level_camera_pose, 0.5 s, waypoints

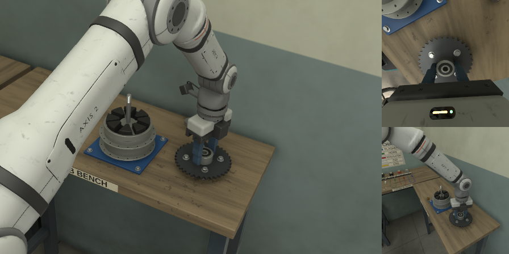R 110 719 882, 0 100 0, 66 0 75, 44. Camera 1581, 6 59 81, 99 -11 0
R527680470500600500566500575044

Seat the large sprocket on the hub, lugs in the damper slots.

R527678470500600500566500575033
